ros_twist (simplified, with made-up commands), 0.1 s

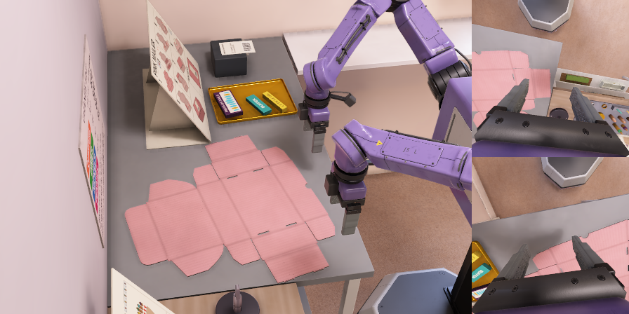R 436 -237 93, 0 0 -100, -3 100 0, 83. L 461 135 191, 0 0 -100, -3 100 0, 82. Camera 805 991 1186, -9 -73 -68, -99 13 0

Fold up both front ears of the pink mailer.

right_twist: {linear: {x: 0.151, y: -0.120, z: -0.024}, angular: {x: 0.00, y: 0.00, z: 0.27}}
right_gripper: {position: 0.059}
left_twist: {linear: {x: -0.017, y: -0.095, z: -0.154}, angular: {x: 0.00, y: 0.01, z: 0.29}}
left_gripper: {position: 0.059}
